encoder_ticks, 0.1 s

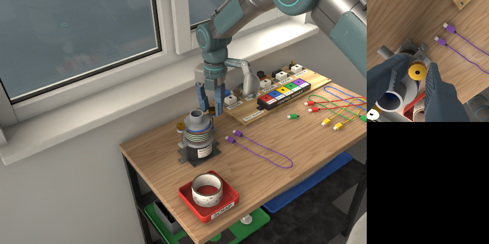R joints 8 57 73 -1 51 -124, 698 -90 150, -3 0 -100, -89 -45 3, 31. Torso joints 258. Camera 25 460 783, 67 -42 -61, -58 -81 -8
2134,2699,2873,2042,2634,635,31,258

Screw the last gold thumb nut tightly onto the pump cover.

2132,2704,2865,2028,2639,526,31,258
